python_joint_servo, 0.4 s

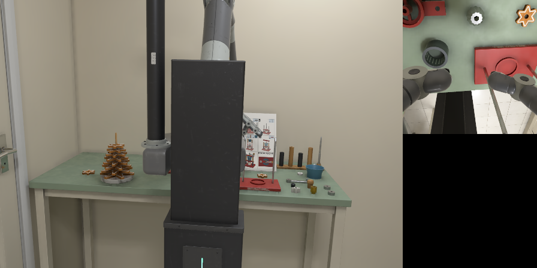R joints -1 16 -7 121 -20 56 77, 470 -62 187, -10 -8 -99, -6 -99 9, 39, tips 0 -32 157, 30 125 157, 0 30 160, -30 123 159. Torso joints 838. Base. Camera -1031 -82 491, 98 10 -19, 11 -99 2
arm.servo_j([-0.017, 0.283, -0.118, 2.119, -0.342, 0.975, 1.335])
arm.gripper.move(0.039)
arm.move_thumb(0.000, -0.032, 0.157)
arm.move_index(0.030, 0.125, 0.157)
arm.move_middle(0.000, 0.030, 0.160)
arm.move_ring(-0.030, 0.123, 0.159)
torso.move(0.838)
base.move(0.000, 0.000, 0.000)

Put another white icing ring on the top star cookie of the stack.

arm.servo_j([0.140, 0.413, -0.187, 2.016, -0.272, 0.949, 1.467])
arm.move_ring(-0.030, 0.126, 0.156)
